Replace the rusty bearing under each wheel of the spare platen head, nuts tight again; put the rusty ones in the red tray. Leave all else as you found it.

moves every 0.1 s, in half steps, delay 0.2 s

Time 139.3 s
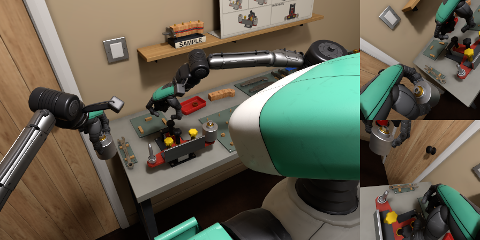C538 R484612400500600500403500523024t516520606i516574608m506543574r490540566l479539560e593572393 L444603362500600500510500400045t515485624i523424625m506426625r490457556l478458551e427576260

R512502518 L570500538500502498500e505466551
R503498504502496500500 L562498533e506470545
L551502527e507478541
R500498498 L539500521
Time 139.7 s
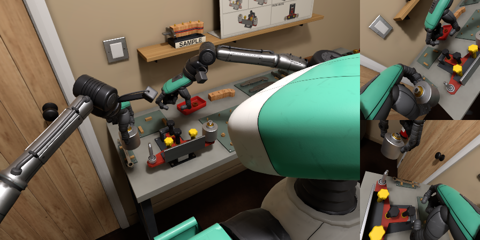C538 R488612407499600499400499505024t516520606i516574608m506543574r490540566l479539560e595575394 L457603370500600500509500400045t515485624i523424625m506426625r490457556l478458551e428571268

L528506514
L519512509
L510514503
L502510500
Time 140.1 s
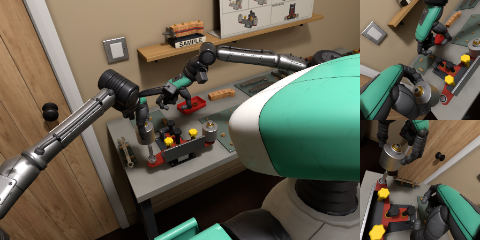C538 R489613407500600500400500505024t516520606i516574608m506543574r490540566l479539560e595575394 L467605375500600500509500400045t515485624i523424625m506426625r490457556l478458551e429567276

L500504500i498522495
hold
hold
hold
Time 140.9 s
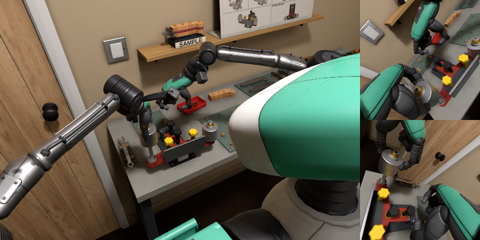C538 R489613407500600500400500505024t516520606i516574608m506543574r490540566l479539560e595575394 L467608375500600500509500400045t515485624i524424626m506425625r490457556l478458551e429568276

L500536500
L500538498
L500536498
L502530498e501502504
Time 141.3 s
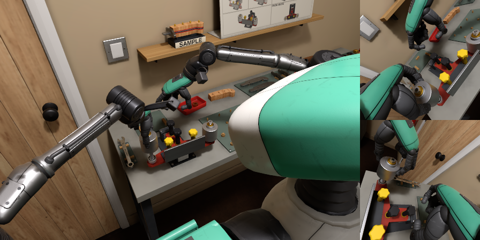C538 R489613407500600500400500505024t516520606i516574608m506543574r490540566l479539560e595575394 L467615375500600500509500400045t515485624i524424626m506425625r490457556l478458551e428570276

L500522500
L500512500
L500506498
hold
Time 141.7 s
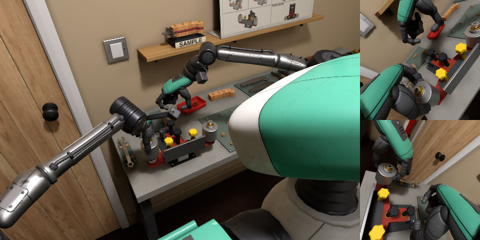C538 R489613407500600500400500505024t516520606i516574608m506543574r490540566l479539560e595575394 L467622375500600500509500400045t515485624i524424626m506425625r490457556l478458551e427572276

hold
L502498498
L504500499
L504502499
L502502500
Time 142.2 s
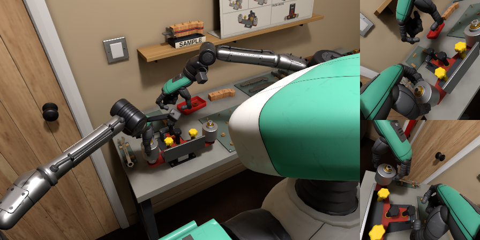C538 R489613407500600500400500505024t516520606i516574608m506543574r490540566l479539560e595575394 L468622375500600500509500400045t515485624i524424626m506425625r490457556l478458551e427572276

L500502500
L500502498
L500502498
hold
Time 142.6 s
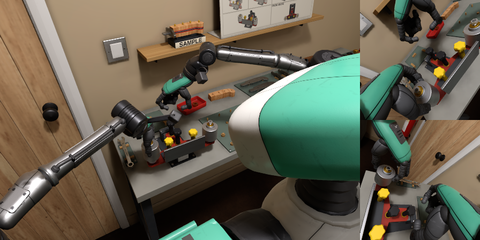C538 R489613407500600500400500505024t516520606i516574608m506543574r490540566l479539560e595575394 L468623375500600500509500400045t515485624i524424626m506425625r490457556l478458551e427573276

L502500500
L502502500
hold
L500500498
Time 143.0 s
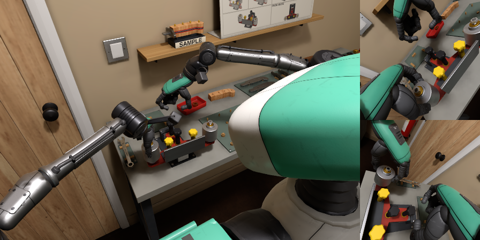C538 R489613407500600500400500505024t516520606i516574608m506543574r490540566l479539560e595575394 L468624375500600500509500400045t515485624i524424626m506425625r490457556l478458551e427573276

L498500502
hold
L498498502
L498498498
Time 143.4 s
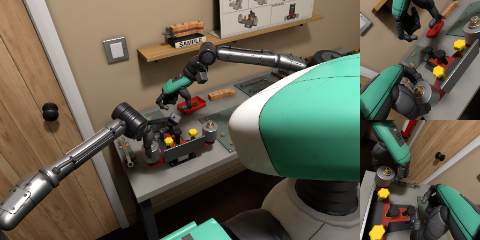C538 R489613407500600500400500505024t516520606i516574608m506543574r490540566l479539560e595575394 L468625375500600500509500400045t515485624i524424626m506426625r490457556l478458551e427573276

hold
L502498498
L504498499
L504498501
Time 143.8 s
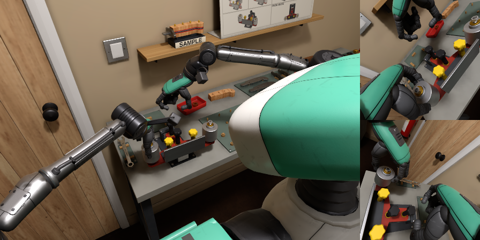C538 R489613407500600500400500505024t516520606i516574608m506543574r490540566l479539560e595575394 L467625375500600500509500400045t516485624i524424626m507425625r490457556l478458551e427573276

L504498503
L501498504
L500500502
L498500502
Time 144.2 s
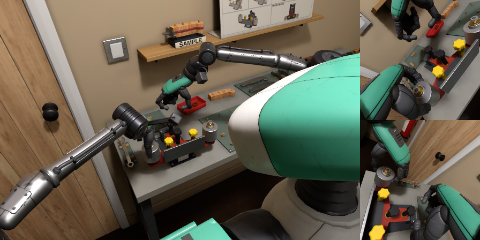C538 R488613407500600500400500505024t516520606i516574608m506543574r490540566l479539560e595575394 L468625375500600500509500400045t515485624i524424626m506426625r490457556l478458551e427573277

L498500500
L498500498
L501500496
L503500496
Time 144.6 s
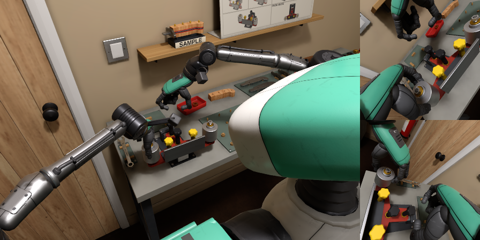C538 R489613407500600500400500505024t516520606i516574608m506543574r490540566l479539560e595575394 L467626376500600500509500400045t515485624i524424626m507426625r490457556l478458551e427574276

L504500499
L504500501
L502502500
L500504500t506457484m499522491
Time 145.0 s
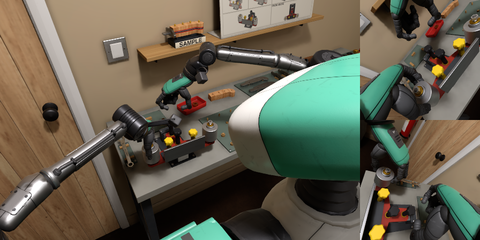C538 R489613407500600500400500505024t516520606i516574608m506543574r490540566l479539560e595575394 L468626375500600500509500400045t515485624i524424626m506426625r490457556l478458551e427574276

hold
hold
hold
hold
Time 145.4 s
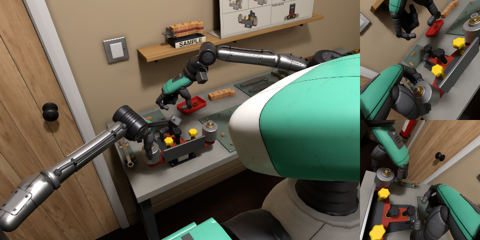C538 R489613407500600500400500505024t516520606i516574608m506543574r490540566l479539560e595575394 L468627375500600500509500400045t516485624i524424626m506426625r490457556l478458551e427574276

Rt500499501i500501502m500500501
Rt501495508i500508510m499501512
Rt501485516i501519516m498512533
Rt500475515i505526513m499542546
Rt500475507m501554536
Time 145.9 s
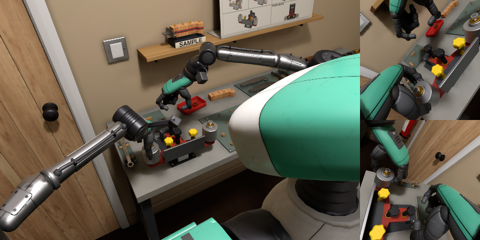C538 R489613407500600500400500505031t517516612i516580616m506543582r490540566l479539560e595575394 L468627375500600500509500400045t517485624i524424626m506426625r490457556l478458551e427574276

Rt499484501i506507501m502544517 Lt503457485m500521492
Rt498493499i504503499m501526502
hold
hold
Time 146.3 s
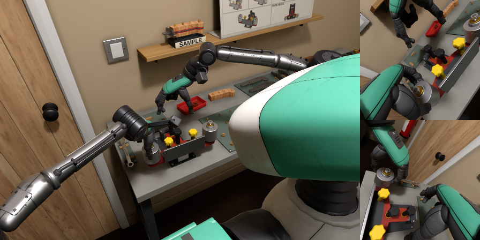C538 R489613407500600500400500505096t516489623i522603625m506598627r490540566l479539560e595575394 L468627375500600500509500400045t516485624i524424626m506426625r490457556l478458551e427574276

R515500508t500506502i500492501m500494500
R534500517t500511501i500486501m500488500 Lt502466491i498517497m499516495
R563498529t500511501i500486501m500489500 Lt501488499i499506500m500506499
R585498540t500511500i500489500m500489500 L502496500t500501500i500499500m500499500
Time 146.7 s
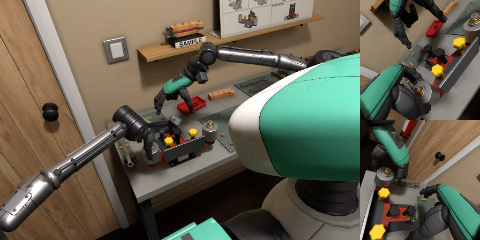C538 R491613408500600500400500505095t515491624i524600625m506601626r490540566l479539560e598576394 L467627375500600500509500400045t516485624i524424626m506426625r490457556l478458551e427574276

R599500546t500510500i500489500m500488500e576510492 L502482500t500501500i500499500
R601500548t500511500i500489500m500488500 L502460500
R599498548t500511500i500489500m500488500 L506436501i500499500m500500499
R599500546t500510500i500495500m500495500 L517428506t500503500i500496500m500496500e511466512
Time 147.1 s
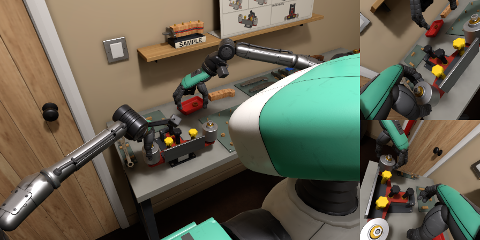C538 R509613417499600500400499505064t515506625i524583626m506586626r490540566l479539560e614578393 L468624375500600500509500400050t516488624i524423626m506424625r490457556l478458551e427573276

R599500546t500508500i500496500m500495500 L542446520t500507499i500491499m500490500r500500503l500501501
R593500545500500498500t500503499i500496499m500496499l500500499 L568472531t499510499i500487499m500486500r500501504l501502505
R572502536t501515497i499490498m500489497r500500497l500500498e534504484 L589490542t499509500m500488500r500504505l500502504
R545500522t500500499i500499500m500499500r500500499l500499500e522496489 L601498548t499505501r500502505l501502505
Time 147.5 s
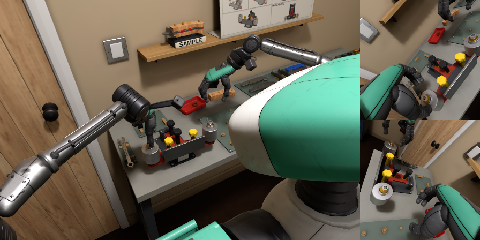C538 R530613426499600500400499505043t515518625i524575626m506577626r490540566l479539560e627582388 L474612378500600500509500400060t516492624i524416626m506417625r490457558l478459551e430566283

R521498509t500498501i500503501r500500501l500500501e509496495 L604500548500500500500r500500504l501501504
L604500548r500499503l501500504
L604496548r500500502l500500502e567470586
R500498500i500501500 L603500546
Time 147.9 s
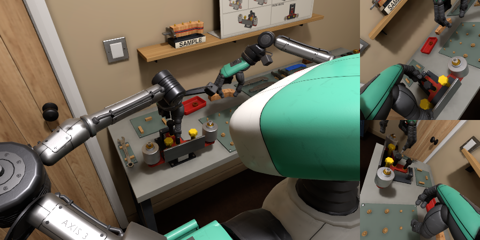C538 R539613430500600500400500505039t515520624i524573625m506574625r490540566l478539560e630582387 L495612388500600499509499400075t515499624i524409625m506408625r490459564l479461558e441559303

R500498500 L586510538r500501501
L561526528
L532546516r500500501
L511558506e509516519
